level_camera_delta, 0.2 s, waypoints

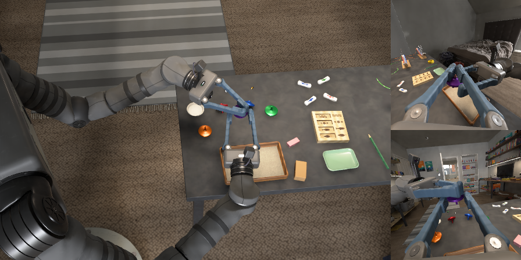R 148 1061 773, 2 -16 99, 100 -5 -2, 43. L 154 1031 772, 84 5 -55, -55 20 -81, 0. Camera 1235, 1 83 56, 100 -1 0

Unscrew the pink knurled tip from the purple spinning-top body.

R500500499500507501490 L489502503500495499500
